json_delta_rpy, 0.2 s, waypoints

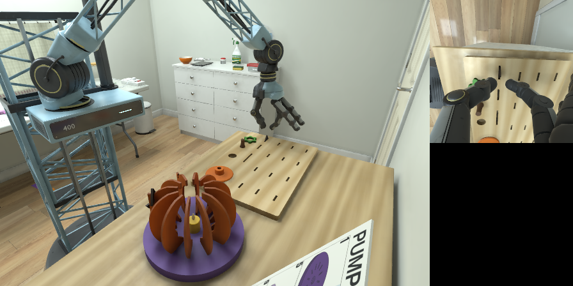R 570 541 88, 8 1 -100, 98 15 8, 15, tips 0 -20 176, 30 125 157, 0 18 178, -30 124 157. Camera 1031 -283 475, -60 66 -46, 74 67 -1

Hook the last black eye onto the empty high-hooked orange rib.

{"arm": {"position": {"x": -0.3, "y": -0.3, "z": -16.1}, "rotation": {"roll": -0.1, "pitch": 0.0, "yaw": -0.5}, "thumb": {"thumb_x": 0.0, "thumb_y": 0.2, "thumb_z": 0.0}, "index": {"index_x": 0.0, "index_y": -0.1, "index_z": 0.1}, "middle": {"middle_x": 0.0, "middle_y": 0.1, "middle_z": 0.0}, "ring": {"ring_x": 0.0, "ring_y": -0.2, "ring_z": 0.5}}}
